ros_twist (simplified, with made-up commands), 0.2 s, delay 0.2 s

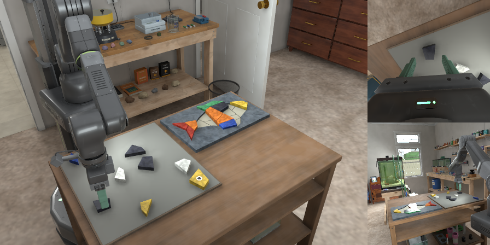R 661 -215 62, 0 0 -100, -94 34 0, 68. Base. Camera 1300 -426 719, -65 52 -56, 64 77 -3

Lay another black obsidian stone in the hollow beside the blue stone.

twist: {linear: {x: 0.001, y: 0.005, z: 0.000}, angular: {x: 0.00, y: 0.00, z: 0.00}}
gripper: {position: 0.068}
cmd_vel: {linear: {x: 0.000, y: 0.000}, angular: {z: 0.00}}
